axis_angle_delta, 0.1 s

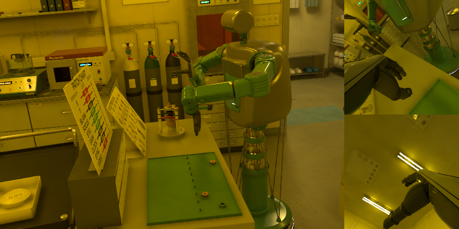R 377 -251 348, 93 0 36, -36 0 93, 96, tips 15 -12 123, 21 106 124, 4 106 125. L 434 299 119, 0 0 -100, 34 94 0, 34, tips 16 -22 124, 24 -71 125, 6 -71 125. Base. Camera 850 1747 702, -20 -93 -31, -97 23 -8

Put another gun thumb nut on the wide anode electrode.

right position: 0.0 0.0 0.0; thumb: 0.0 0.0 0.0; index: 0.0 0.0 0.0; middle: 0.0 0.0 0.0
left position: -0.8 5.0 -2.1; rotation: 0.00 0.00 1.00 5.5; gripper: 3.4; thumb: 0.0 0.0 0.0; index: 0.0 0.0 0.0; middle: 0.0 0.0 0.0
